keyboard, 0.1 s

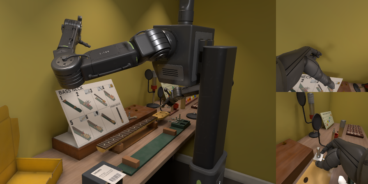R 197 468 1505, -59 77 25, 40 0 92, 13, tips 13 23 104, 13 57 105, 5 38 53, -8 36 47, -19 35 43. L -292 56 1135, 41 46 79, 91 -23 -35, 81, tips 13 10 103, 18 -89 104, 3 -89 105, -11 -90 102, -24 -88 86. Base. Camera 525, 1 24 97, 100 -3 0

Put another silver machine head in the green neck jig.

R> d19 f1 s12 e1 x13
